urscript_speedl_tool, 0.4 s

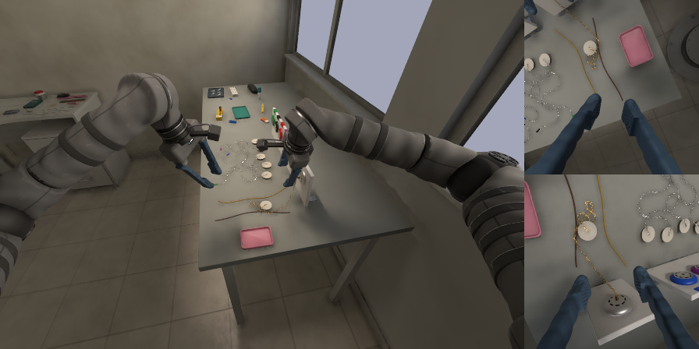R 78 454 522, -8 93 37, -19 -38 91, 60. L -140 389 431, 27 95 18, -37 27 -89, 30. Camera 1434, 0 66 75, 100 0 0

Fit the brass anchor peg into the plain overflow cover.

speedl(in_tool([0.072, 0.001, -0.058, 0.00, 0.00, 0.00]), a=5) # right
rq_move(132) # right
speedl(in_tool([0.000, 0.000, 0.000, 0.00, 0.00, 0.00]), a=5) # left
rq_move(193) # left
